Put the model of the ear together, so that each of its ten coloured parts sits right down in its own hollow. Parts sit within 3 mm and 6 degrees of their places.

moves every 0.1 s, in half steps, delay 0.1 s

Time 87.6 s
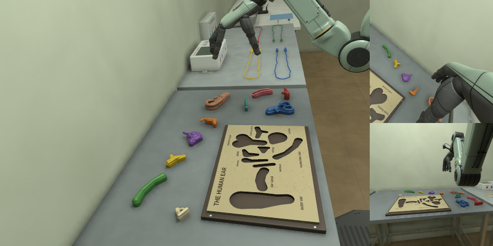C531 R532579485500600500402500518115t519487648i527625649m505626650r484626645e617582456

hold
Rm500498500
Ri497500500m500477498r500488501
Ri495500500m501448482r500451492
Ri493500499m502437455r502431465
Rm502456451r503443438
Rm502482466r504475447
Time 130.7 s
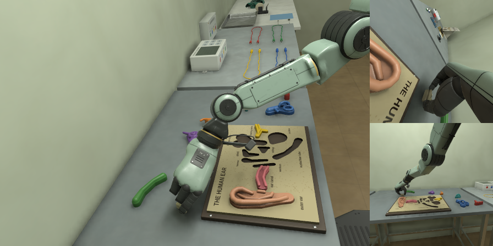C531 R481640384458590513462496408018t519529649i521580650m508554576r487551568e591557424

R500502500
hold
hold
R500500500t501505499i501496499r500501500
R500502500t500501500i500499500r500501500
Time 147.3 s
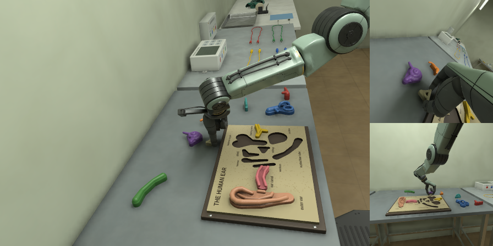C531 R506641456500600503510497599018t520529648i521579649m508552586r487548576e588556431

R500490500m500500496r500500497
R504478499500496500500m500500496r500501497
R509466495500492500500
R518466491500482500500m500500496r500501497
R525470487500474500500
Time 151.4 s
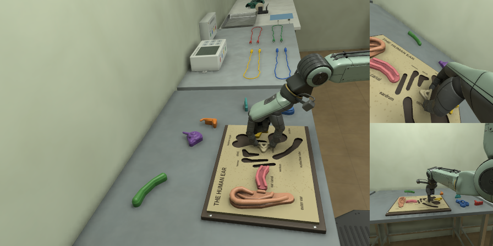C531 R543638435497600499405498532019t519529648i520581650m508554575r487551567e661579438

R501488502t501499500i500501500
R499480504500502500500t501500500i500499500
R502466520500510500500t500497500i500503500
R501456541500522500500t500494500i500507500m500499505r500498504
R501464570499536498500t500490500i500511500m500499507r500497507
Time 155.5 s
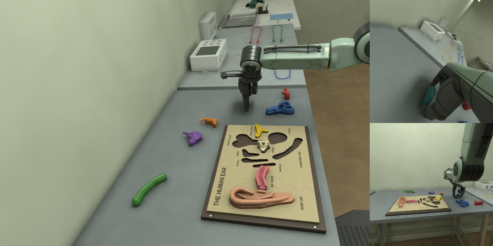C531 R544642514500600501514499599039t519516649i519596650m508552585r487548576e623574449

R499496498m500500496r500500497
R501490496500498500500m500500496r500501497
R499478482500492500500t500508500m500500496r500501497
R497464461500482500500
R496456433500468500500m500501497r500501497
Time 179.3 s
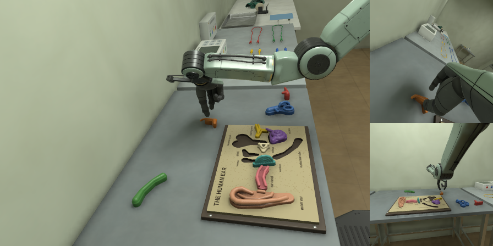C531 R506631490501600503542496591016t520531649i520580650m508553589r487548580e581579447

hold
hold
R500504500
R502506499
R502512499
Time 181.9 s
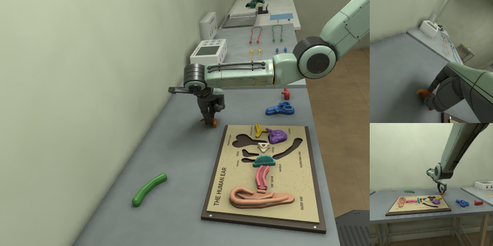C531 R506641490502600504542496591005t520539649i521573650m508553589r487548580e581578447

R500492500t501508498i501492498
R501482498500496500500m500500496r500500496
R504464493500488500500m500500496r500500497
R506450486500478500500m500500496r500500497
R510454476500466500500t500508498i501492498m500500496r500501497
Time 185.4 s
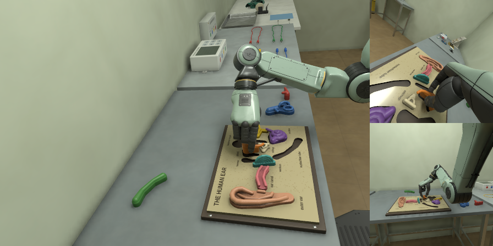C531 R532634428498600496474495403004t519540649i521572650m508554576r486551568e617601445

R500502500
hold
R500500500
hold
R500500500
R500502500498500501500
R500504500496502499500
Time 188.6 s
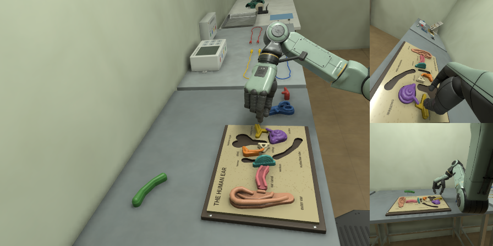C531 R549624457495600494436493424012t519534649i520578650m508552588r487548579e634606448

R560502604501544498500
R560502604503544497500
R560502604503542497500
R560502604501542498500
R560502604501544498500
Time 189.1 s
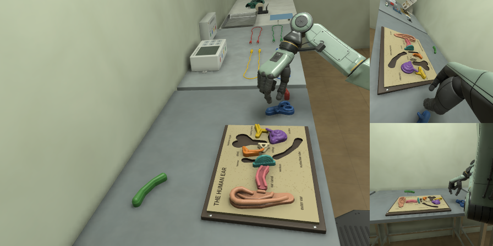C531 R566625486494600497410493456012t519534649i520578650m508552589r487548580e644607447

R560502604503544497500
R560500604503544497500
R557502600501542498500
R553506593501538498500
R545516577503532497500
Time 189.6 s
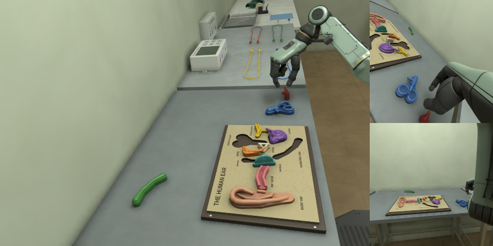C531 R582625514494600498400494496012t519534649i520578650m508552590r487548580e647607450

R533526557503524497500
R520530536501516498500
R509528516502508499500
R502520506
R501510502
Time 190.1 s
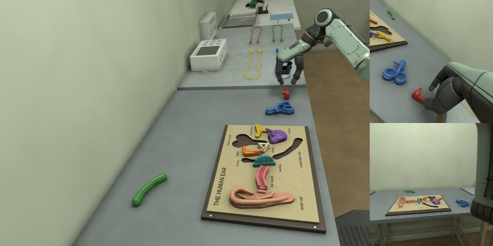C531 R590631528495600500401495516012t519534649i520578650m508552590r487548580e648607452

hold
hold
hold
R500506500
R500512500
R500524500
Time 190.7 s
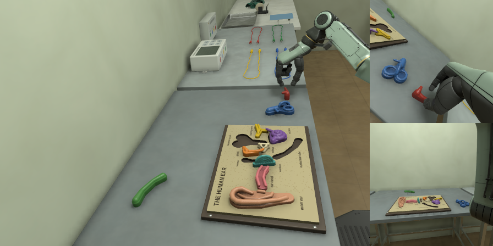C531 R590633528495600501401495516012t519534649i520578650m508552590r487548580e648607451

R500532500
R500534500
R500530500500502500500t500503500i500499500
R500518500t500506500i500496500
R499508498t500506500
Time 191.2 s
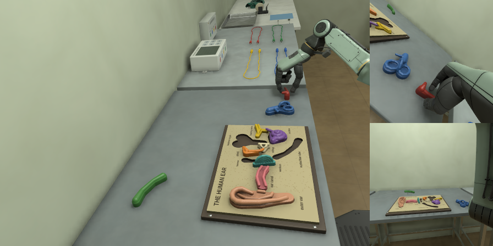C531 R590641528495600500401495517012t520534649i520578650m508552590r487548580e649607449

Rt500505500i501495500
Rt500505500i501495500
R500500500t500505500
Rt500505500i500496500
Rt500502499i500498499
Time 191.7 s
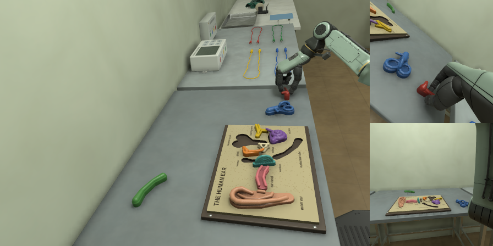C531 R590642528495600501402495517001t520542649i522572650m508552590r487548580e649607448

Rt500505498i500494498m500500498r500500498
R498500501t501509497i502491497m500500496r500500496
R496490499500502500500t501510497i502491497
R488480495500508500500t501510497i502490497m500500496r500500496
R471470485500520500500i501491497m500500496r500500497
R452464476500532500500m500500496r500500497
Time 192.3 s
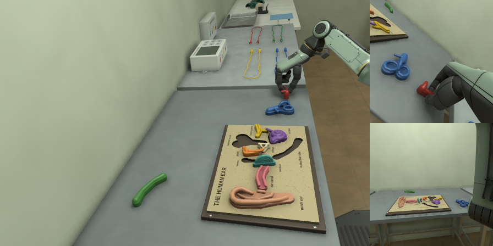C531 R589640528495600501402495520000t520544649i522570650m508553585r487548575e649607448

R439474469502540499500m500500496r500501497
R433488467502546499500
R433498469501546502500m500500496r500501497
R436506470501544502500
R440512471501540502500m500501497r500501497
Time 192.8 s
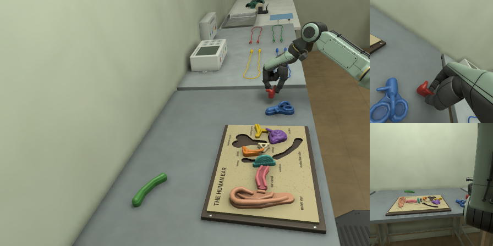C531 R573634520497600503417496555000t520544649i522570650m508553579r487549571e650608441

R449520475502534501500
R464526481502526501500
R478524489500514500500m500500499r500501499
R491518496498506501500
R498512501
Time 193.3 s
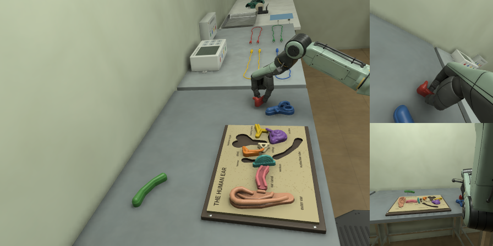C531 R561640514498600504435495576000t520544649i522570650m508554576r487551568e649608440

hold
hold
hold
R500502500t501506498i501494498
Rt500501500i500499500
Rt500499500i500501500
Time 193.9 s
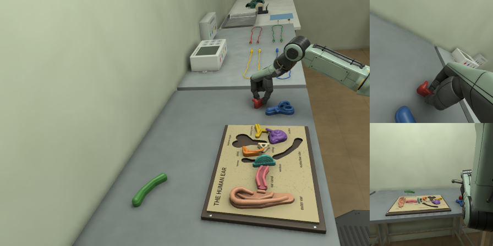C531 R560642514498600504436496577000t520544649i522570650m508554576r486551567e649608440

R500498500
R500490500t500499500i500501500
R500480500
R500462500500498500500t500497500i499503500
R500446500500494500500t500498500i499501500m500500502r500499502
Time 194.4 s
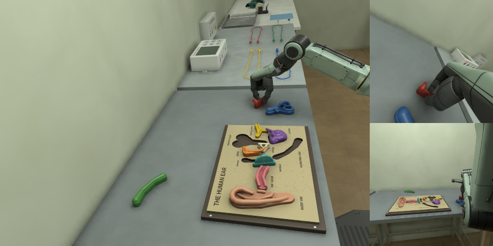C531 R560640514498600504436496577002t519542649i522572650m508554576r486551567e649608440

R500446500500482500500t500495500i499504500r500498506
R500458500500470500500t500492500i499507500m500499508r500499507
R501476502499462498500t500490500i499510500m500499505r500499507
R499488502498456499500t500489500i499511500m500499509r500499506
R498496501498452499500t500489500i499511500r500499505
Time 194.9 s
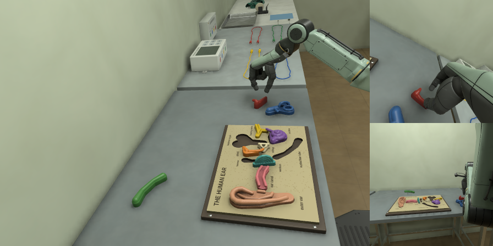C531 R560628514497600504421495561014t519533649i520581650m508553582r487549575e646607444

R500500500499450498500t500489500i499511500m500500505
R501500502500450500500t500489500i500511500
R501500502498450501500t500489500i500511500m500500501
R499500502498452499500t500489500i500511500
R499500502499452498500t500489500i500511500
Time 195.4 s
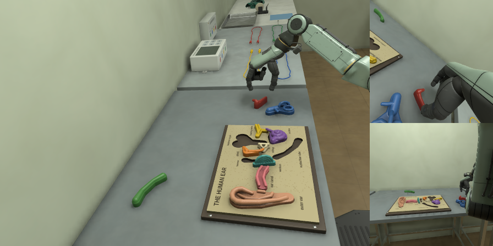C531 R560627514496600501402496518041t519516649i519599650m508552589r487548580e641606451

R498500501499450498500t500489500i500510500
R500500500499450498500i500505500
R501500502499452498500
R499500502499452498500
R498500501499452498500
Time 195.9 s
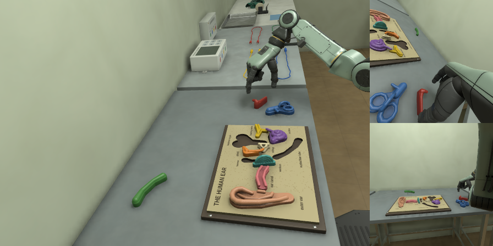C531 R560627515497600500403498475061t519502649i519612650m508552589r487548580e634603463

R498500501499456498500
R498504501498466499500
R500510500499474498500
R500518500500484500500
R500522500500492500500
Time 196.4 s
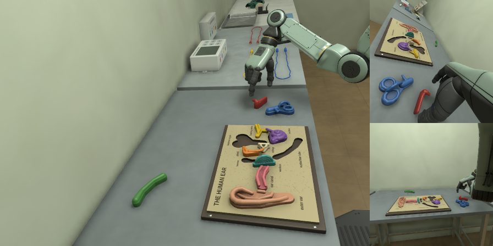C531 R560628515499600499422499437061t519501649i519611650m508552589r487548580e628598472

R500518500
R500510500
hold
hold
hold
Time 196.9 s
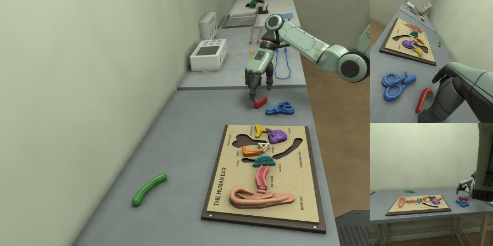C531 R560632515499600499424499435061t519501649i519611650m508552589r487548580e628598472

R500504500
R502510499
R502522501
R501532502500498500500
R501532502
R500528500
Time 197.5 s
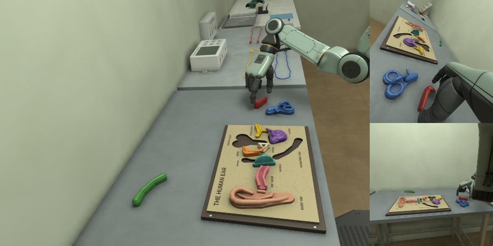C531 R560637515499600499425499434061t519501649i519611650m508552589r487548580e628599471

R500518500t500503500i500496500
R501508498t500507500i500493500
Rt500510500i500491500
R500500500t500510500i500490500
Rt501500500i500499500
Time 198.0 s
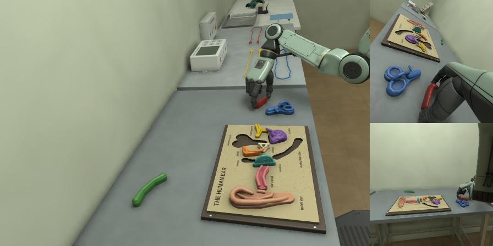C531 R560641515499600499425499434054t519506649i519606650m508552589r487548580e629599471

Rt501503500i501497500m500500498r500500498
R500500500t500507500i501493500m500500496r500500496
hold
Rt500509500i501491500m500500496r500500496
R500496500m500500496r500500497
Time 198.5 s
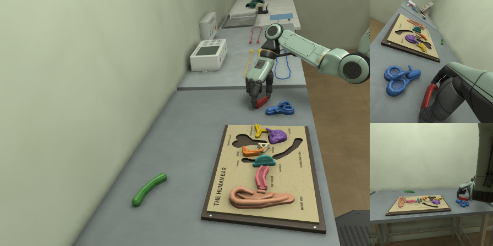C531 R560641515499600499425499434048t519509649i520602650m508552586r487548576e629599471

R499488496m500500496r500500497
R495474481500504500500i500491500m500500496r500501497
R489462462500510500500
R482452436500518500500m500500496r500501497
R476448413500524500500
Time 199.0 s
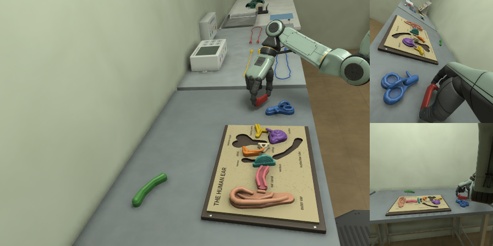C531 R559636511499600499422499437048t519510649i520602650m508552580r487549571e630600468

R471454398500526500500m500501498r500501497
R469462390500528500500
R469474390501530502500
R469484390501530502500
R470494394498528501500
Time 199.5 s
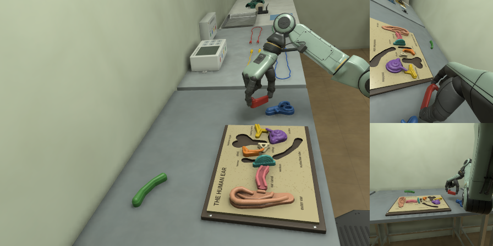C531 R551625484499600501409500459049t519509649i519602650m508553576r487551568e636605451

R471498398498526501500
R471500404501526502500
R472500408501524502500
R474500410499524502500
R474504410498524501500
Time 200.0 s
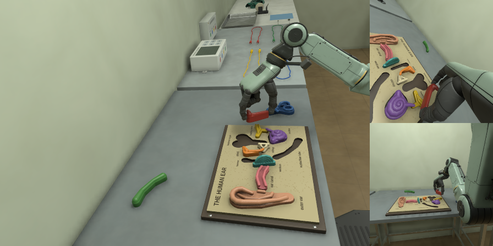C531 R543623456500600502401500484049t519509649i519602650m508553576r487551568e644607440

R474506408498524501500
R473512410500524500500
R473520410501524502500
R478528421499520502500
R485532438498516501500
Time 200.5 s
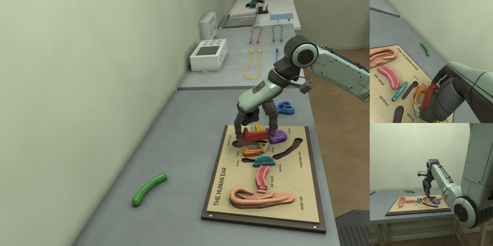C531 R536626430500600503400500508049t519509649i519602650m508553576r487551568e643607437

R489528462498510501500
R495522481500504500500
R498514494
R500506500
R500502500498500501500
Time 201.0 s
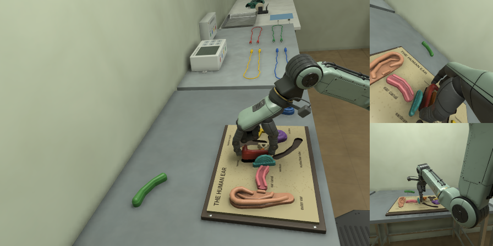C531 R533633420501600503401500516049t519509649i519602650m508553576r487551568e642607435

hold
hold
hold
R500502500502500499500
R500506500
R499508498
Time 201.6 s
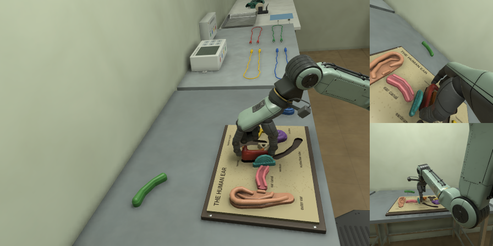C531 R533634420501600502401500516049t519509649i519602650m508553576r487551568e642607435

R501510498
R502512499
R501510502
R500508500
hold
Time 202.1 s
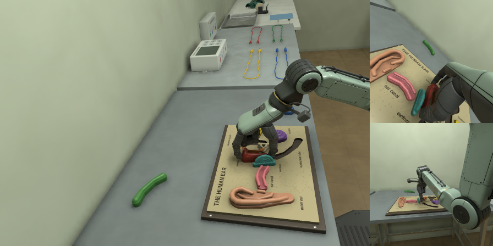C531 R533637420501600503401500516049t519510649i519602650m508553576r487551568e643607435

R500502500
hold
hold
hold
R500502500t500504500i501496500r500501500
Rt499500500i500499500r500500501
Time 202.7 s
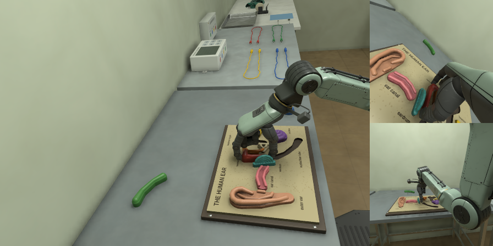C531 R533637420501600503401500516049t519510649i519602650m508553576r487551568e643607435

Rt500499500i500501500r500499500
R500496500
R500490500t501499500i500501500r500500499
R500480500t500499500i500501500
R500462500t500496500i500504500
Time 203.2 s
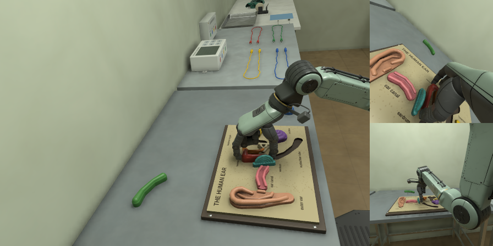C531 R533637420501600503401500516051t519508649i519604650m508553576r487550567e643607435

R496450499t500497500m500499504r500499504
R479454498496504501500m500500507r500499506
R459466495492510500500m500500507r500500508
R427480491488516501500m500500507r500499507
R401494486485520504500i500499500m500500507r500499506
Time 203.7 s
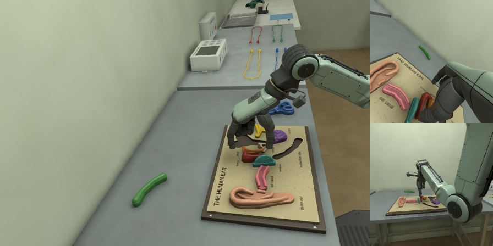C531 R528626420500600500402500520056t519505649i519607650m508553583r487549573e635606434

R384498485481524507500t500504500i500496500r500499504
R379500482480526510500t500508500i500493500
R377500483480528510500t500510500i500490500
R377500483480528512500t500510500i500490500
R379500482483528513500t500509500i500489500
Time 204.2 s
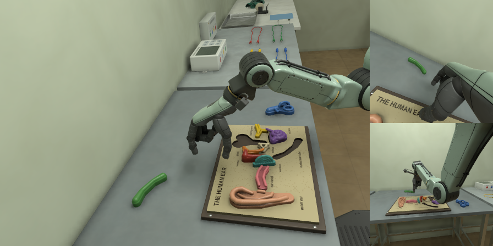C531 R497625415493598483409501542045t519512649i519600650m508553590r487548580e610598430

R383502483483526513500t500509500i500489500
R396504484485524515500t500509500i500489500
R409510486487522514500t500510500i500494500
R420518487489518513500t500504500
R433528490491516511500t501503499i501494499m500500499r500500499
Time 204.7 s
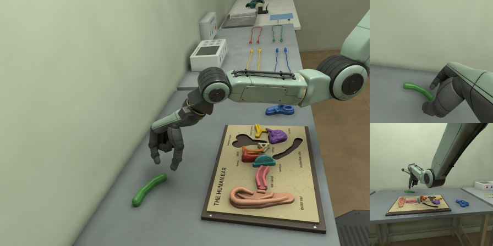C531 R466626410478593472421500562023t519526649i520584650m508553590r487548580e589585426

R445534490492514508500t500501500i500497500m499500500r500501500
R467532493496508507500t500501500i500499500r500500501
R486528496499504504500t500505499i500496499m500500499r500500499
R498518499t500502500i500499500m501500500r500499500
R500508500t500501500i500501500
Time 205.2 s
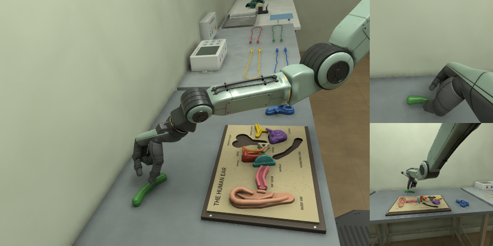C531 R453633408470590469428500569018t520529649i520581650m507553590r487549580e579575423

R500504500m500500501r500500501
hold
hold
hold
R502502499
R500506500
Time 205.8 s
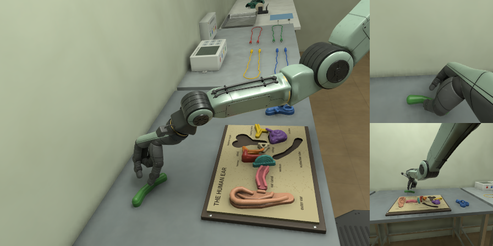C531 R453635408469590469428499570016t520531649i520581650m508553590r487548580e579575423

R500518500
R498528501
R498530501
R500526500t500502500i500499500
R502518499t500505500i500496500
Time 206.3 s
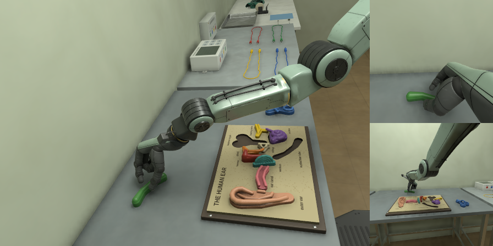C531 R452640408469590469428499569016t520531649i520581650m508553590r487548580e577574423

R502508499
R500502500t499504500i500496500
Rt500504500i501496500
Rt500504500i501496500
Rt500504500i500496500
